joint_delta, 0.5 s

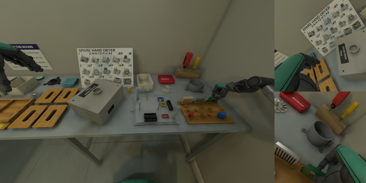R joints 27 60 -4 79 64 -63 -9, 550 -523 58, 1 0 -100, 100 1 1, 1, tips 15 34 124, 16 56 125, 6 44 66, -10 40 58, -21 39 53. L joints 77 95 -39 122 90 -83 30, 417 363 311, 0 0 -100, -100 0 0, 96, tips 15 12 123, 21 -106 124, 4 -106 125, -13 -107 122, -28 -104 102. Torso joints 240. Base. Camera 145 -3 479, 75 -3 -66, -3 -100 0

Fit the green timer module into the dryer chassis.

R580528499549559391460499t501517494i503483493m500501497r499502498l500501498 B500500500
